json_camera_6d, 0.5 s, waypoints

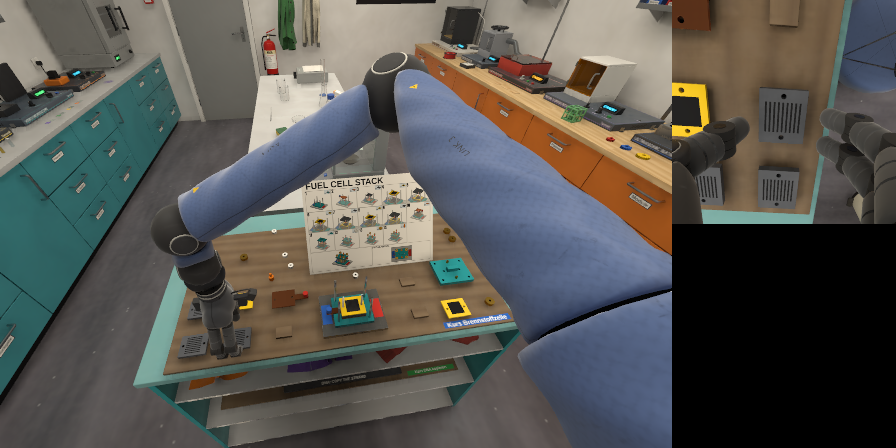R -262 274 720, 0 74 67, 16 66 -73, 68, tips 0 -46 176, 15 44 178, -15 44 178. Base. Head -4 42. Camera 755, 0 -74 -67
{"arm": {"position": [-0.262, 0.274, 0.720], "rotation": [0.988, -0.104, 0.116, 0.156, 0.664, -0.731], "gripper": 0.068, "thumb": [0.000, -0.046, 0.176], "index": [0.015, 0.044, 0.178], "middle": [-0.015, 0.044, 0.178]}, "base": [0.000, 0.000, 0.000], "head": [-0.063, 0.733]}

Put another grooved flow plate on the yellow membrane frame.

{"arm": {"position": [-0.262, 0.298, 0.745], "rotation": [0.990, -0.094, 0.107, 0.142, 0.666, -0.732], "gripper": 0.068, "thumb": [0.000, -0.046, 0.176], "index": [0.015, 0.044, 0.178], "middle": [-0.015, 0.045, 0.178]}, "base": [0.000, 0.000, 0.000], "head": [-0.066, 0.733]}
